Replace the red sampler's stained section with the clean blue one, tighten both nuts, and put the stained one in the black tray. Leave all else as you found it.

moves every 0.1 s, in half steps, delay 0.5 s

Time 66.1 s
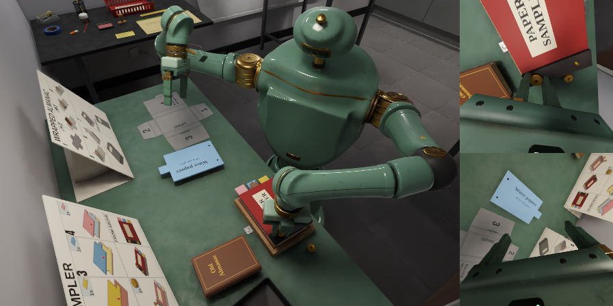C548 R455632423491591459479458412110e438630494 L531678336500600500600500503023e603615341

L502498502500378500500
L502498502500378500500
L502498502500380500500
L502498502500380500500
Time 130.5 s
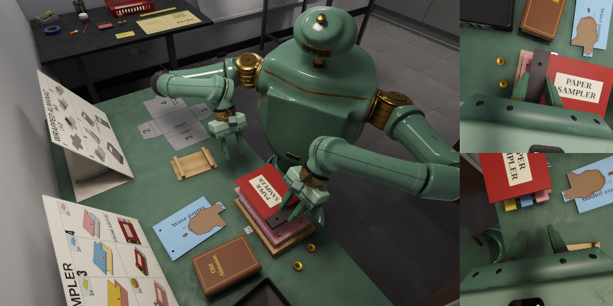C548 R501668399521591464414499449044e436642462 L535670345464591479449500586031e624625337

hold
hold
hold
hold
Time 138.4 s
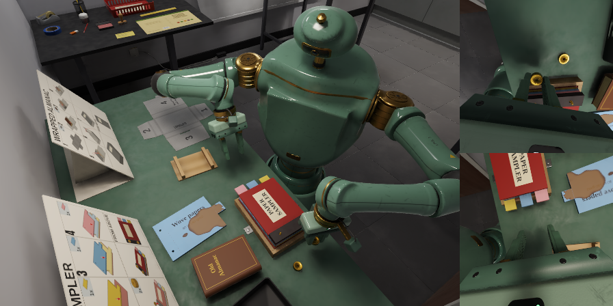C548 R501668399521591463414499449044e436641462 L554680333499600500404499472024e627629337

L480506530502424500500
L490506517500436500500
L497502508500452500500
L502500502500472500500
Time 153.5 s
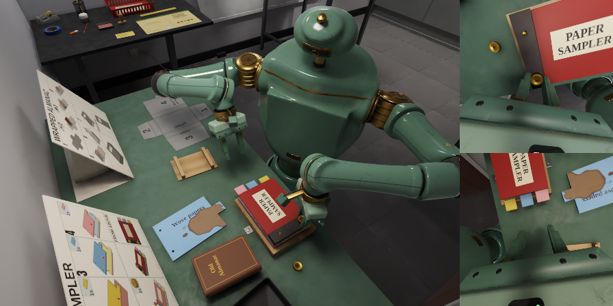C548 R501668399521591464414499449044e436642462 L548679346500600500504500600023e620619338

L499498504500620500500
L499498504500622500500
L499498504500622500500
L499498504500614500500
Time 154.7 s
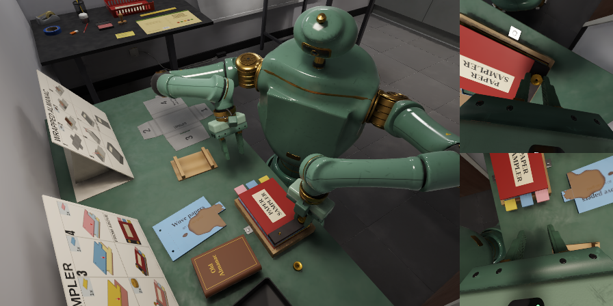C548 R501668399521591464414499449044e436642462 L548679346500600500569500428023e619611340

L500500502500378500500
L502500500500378500500
L502498500500378500500
L502498502500378500500
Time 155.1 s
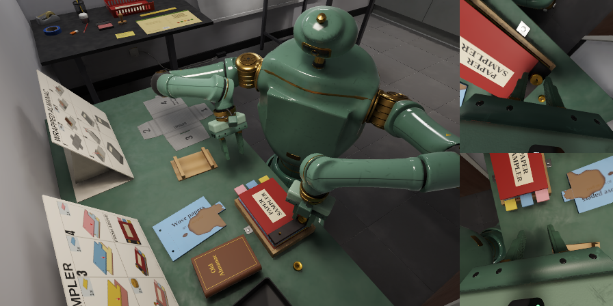C548 R501668399521591463414499449044e436641462 L548679346500600500589500455031e619612340

L500500502500378500500
L500500500500378500500
L500498500500378500500
L502500502500378500500
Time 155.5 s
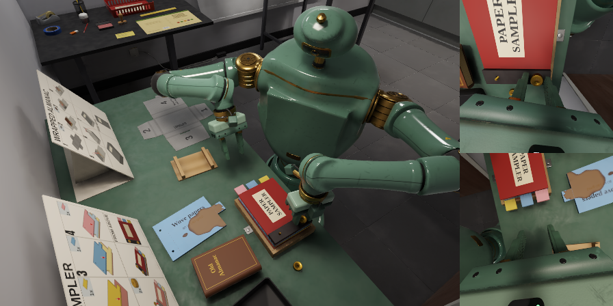C548 R501668399521591463414499449044e436642462 L548679346500600500591500542031e619615339

L502500502498380500500
L500500502500378500500
L500498500500378500500
L500498500500378500500
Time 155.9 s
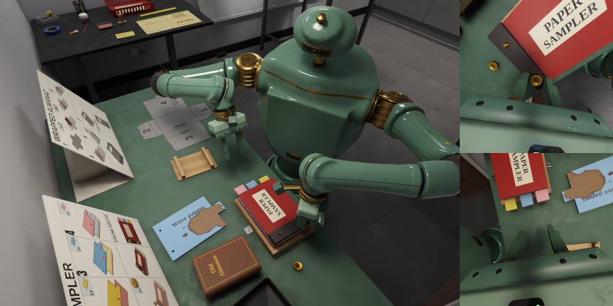C548 R501668399521591463414499449044e436642462 L548678346500600500524500597031e620618338

L500498502500378500500
L502500502500378498500
L502500500500378498500
L500500500500380500500
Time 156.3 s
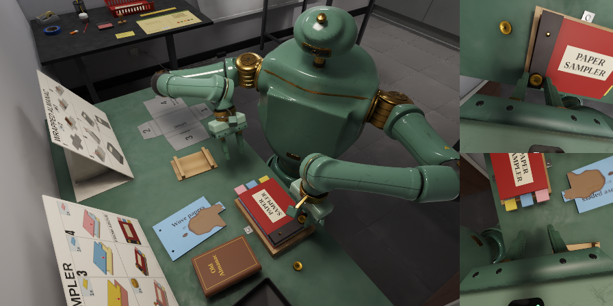C548 R501668399521591463414499449044e436641462 L548678347500600500439500579031e620622337

L500500502500380500500
L502500502500378498500
L502500502500378498500
L500500502498394498482
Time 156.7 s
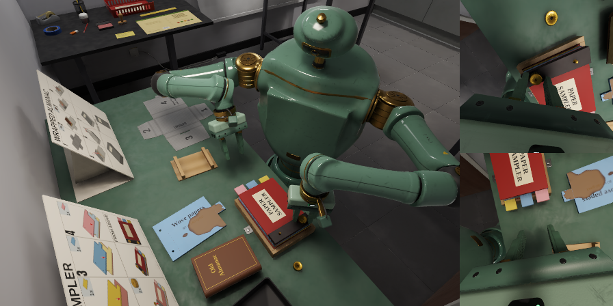C548 R501668399521591463414499449044e436641462 L548678347500600500400500501031e620627337

L500498500498478500500
L500498502500568500500
L500498502502614500500
L500498500502624500500
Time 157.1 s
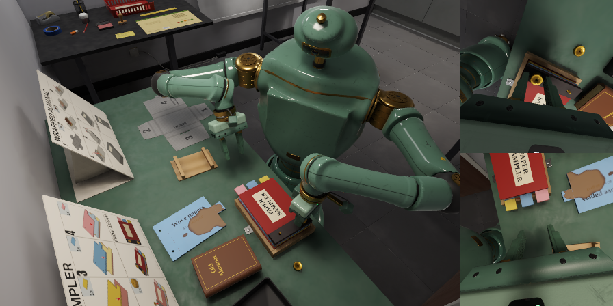C548 R501668399521591463414499449044e436642462 L548678346500600500436500423031e619632336

L500498500500622500500
L500498500500622502500
L500498500500622502500
L500498500500622502500
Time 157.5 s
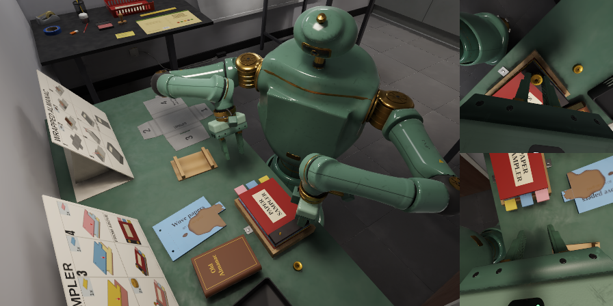C548 R501668399521591464414499449044e436642462 L548678346500600500453500412023e619633336

L500498500500622502500
L500498500500622502500
L498498502500622502500
L498498502500622502500
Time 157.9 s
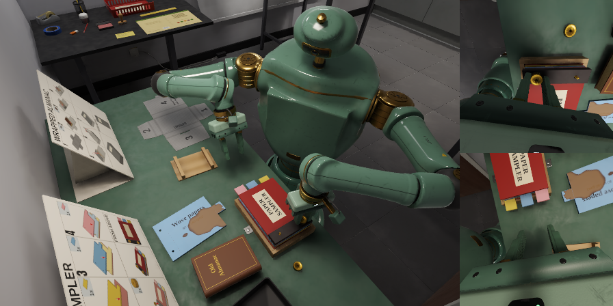C548 R501668399521591463414499449044e436642462 L548678347500600500402500483023e620627337

L498498502500620502500
L498498502500620502500
L498498502500622500500
L498498502500624500500
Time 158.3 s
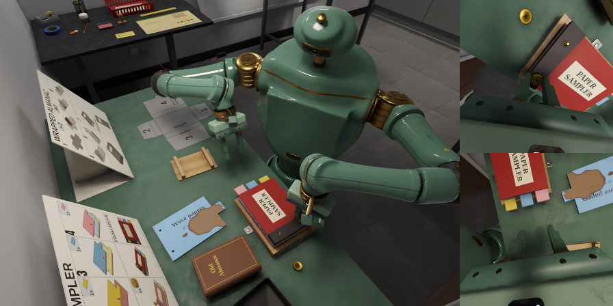C548 R501668399521591463414499449044e436642462 L548679346500600500425500566023e620623337

L498498502500624500500
L498498502502622502500
L497498504502620500500
L499498504500622500500
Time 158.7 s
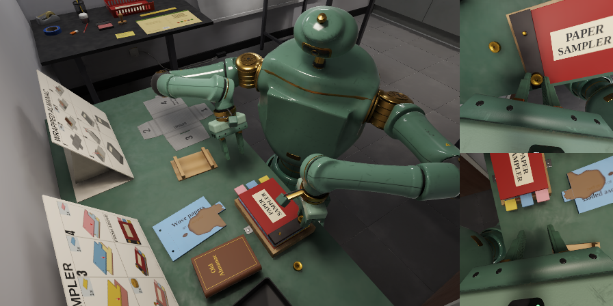C548 R501668399521591464414499449044e436642462 L548679346500600500504500600023e620619338

L499498504500622500500
L499498504500622500500
L499498504500622500500
L499498504500614500500
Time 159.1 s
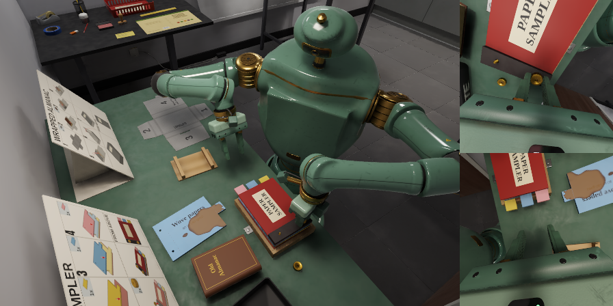C548 R501668399521591464414499449044e436642462 L548679346500600500581500559023e620615339

L499498504500572500500
hold
hold
hold
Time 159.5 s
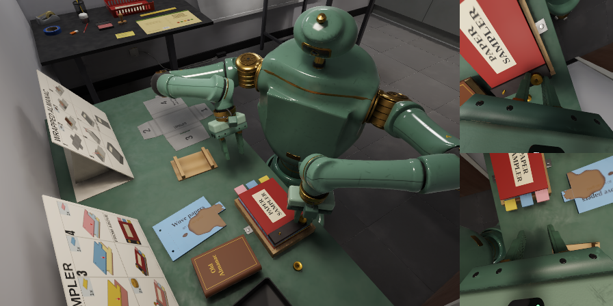C548 R501668399521591464414499449044e436642462 L548679346500600500597500474023e619613340

L502498502500452500510
L502498502502404500508
L502498502502384500500
L500500500500384500500
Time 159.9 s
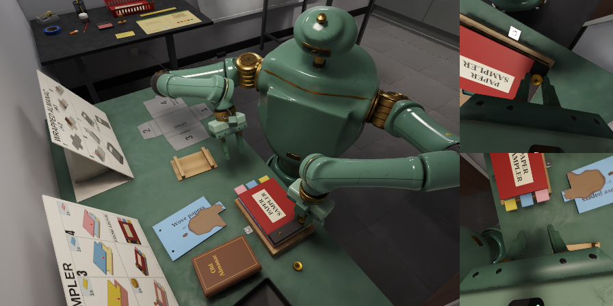C548 R501668399521591464414499449044e436642462 L548679346500600500569500427023e619611340

L500500502500384500500
L500498502500384500500
L502498500500384500500
L502500500500382500500
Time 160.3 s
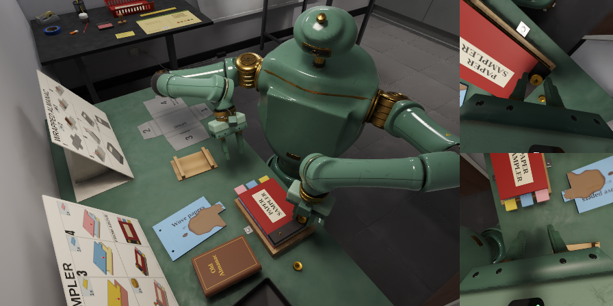C548 R501668399521591463414499449044e436641462 L548679347500600500589500454031e619612340

L500500500500384500500
L500500502500384500500
L500500502500384500500
L502500502500384500500
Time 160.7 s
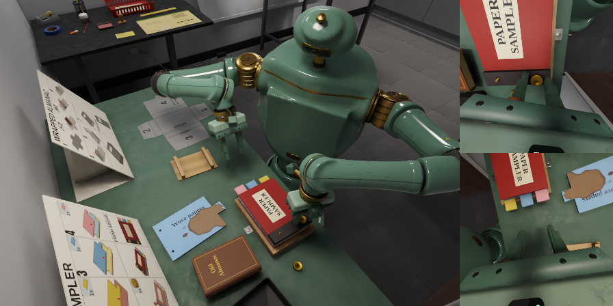C548 R501668399521591463414499449044e436642462 L548679347500600500596500527031e619615339

L502498500500384500500e500508498
L502498502500384500500
L500500502500384500500
L500500500500384498500
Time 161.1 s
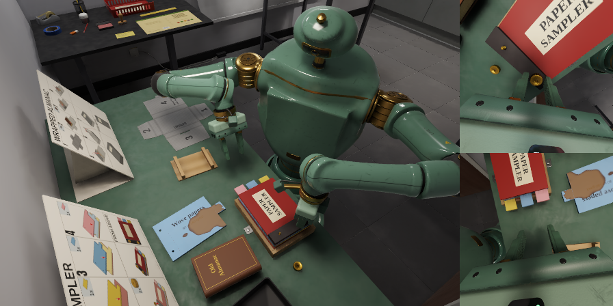C548 R501668399521591463414499449044e436642462 L548679346500600500533500595031e620618338

L502500500500384498500
L500498502500384500500
L500500502500384500500
L502500500500384500500
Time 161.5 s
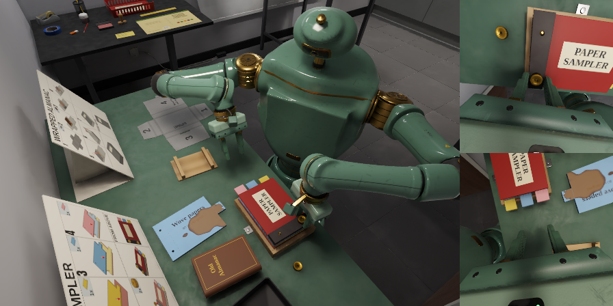C548 R501668399521591464414499449044e436642462 L548679347500600500450500586031e620621338

L502500500500384498500
L500500502500384498500
L500500502500384500500
L500498502498384500500
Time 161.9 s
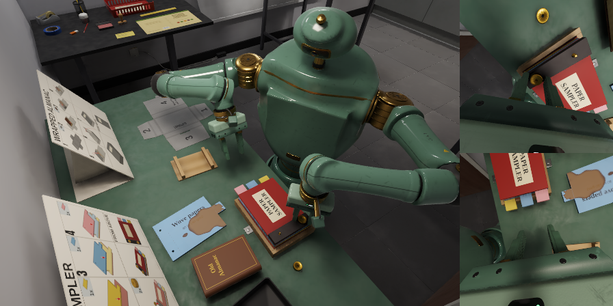C548 R501668399521591463414499449044e436642462 L548678346500600500402500519031e620624337

L502500500500384498500
L500500502500392498500
L500500502500432500500
L502498502500474500500
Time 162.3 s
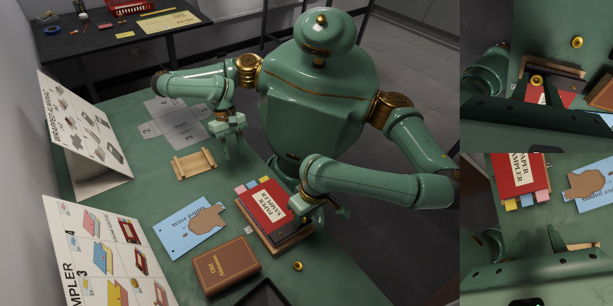C548 R501668399521591463414499449044e436642462 L548679346500600500421500438031e620629336

L502498500
hold
L500500500500510500469
L500500500500548500500
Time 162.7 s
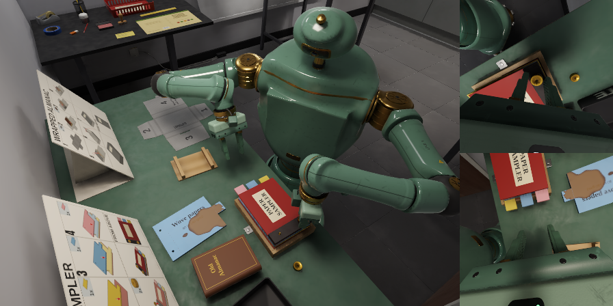C548 R501668399521591463414499449044e436642462 L548679346500600500493500400031e619634336

L502498502500588500500
L500498502500608500500
L500498502500612500500
L500498502500612502500
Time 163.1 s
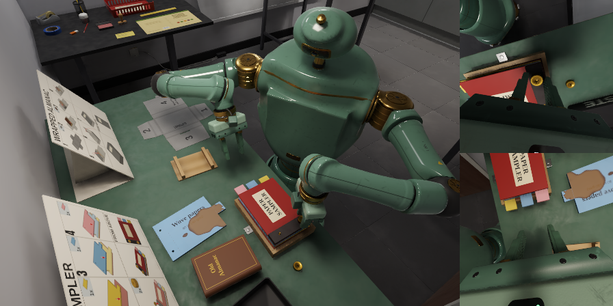C548 R501668399521591463414499449044e436642462 L548679346500600500505500400031e619635336

L500498502500614502500
L500498502500612500500
L500498502500612500500
L500498502500612502500
